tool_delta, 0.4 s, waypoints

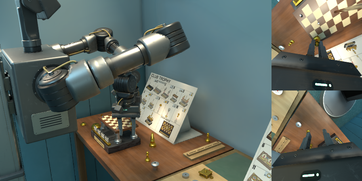R -57 502 1043, 0 100 1, -100 0 6, 40. L -36 530 1260, 0 100 0, 26 0 96, 13. Base. Camera 674, -1 30 95, 100 4 0

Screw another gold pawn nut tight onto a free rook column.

R500500500 L500500500499500601487 B500500500
